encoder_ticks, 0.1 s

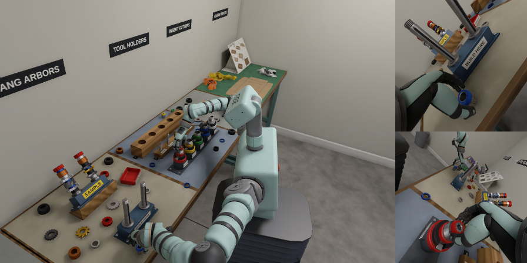R joints 50 84 -32 125 118 -69 5, 434 -214 132, 0 0 -100, 43 90 0, 24, tips 13 21 104, 20 59 105, 5 57 105. L joints 75 102 -90 127 67 -29 45, 442 331 35, 0 0 -100, -91 42 0, 43, tips 13 -11 105, 20 -67 105, 5 -67 105. Torso joints 184. Base. Camera 137 920 1002, 15 -82 -55, -97 -22 6
2620,2999,1682,3471,3385,1267,2107,24,13,21,104,20,59,105,5,57,105,2898,3212,1023,3487,2809,1720,2555,43,13,-11,105,20,-67,105,5,-67,105,184,0,0,2048

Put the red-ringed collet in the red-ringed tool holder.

2620,2999,1682,3471,3386,1266,2107,9,14,38,100,19,50,103,5,50,102,2899,3210,1025,3489,2808,1717,2560,43,13,-11,105,20,-67,105,5,-67,105,184,0,0,2048
